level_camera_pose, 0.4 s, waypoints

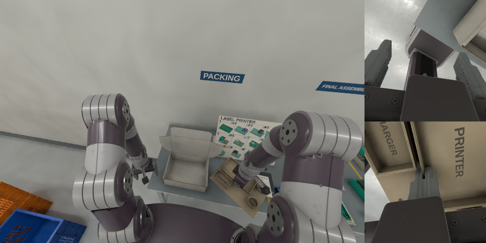R 274 678 248, 0 100 0, 73 0 68, 2. L -188 710 306, 0 100 1, 98 0 20, 94. Base. Camera 871, 0 71 71, 100 0 0
R568670312500600500573500568002 L453677326500600501598500520094 B500500500

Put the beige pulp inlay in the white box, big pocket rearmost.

R569670312500600500573500568003 B490536500
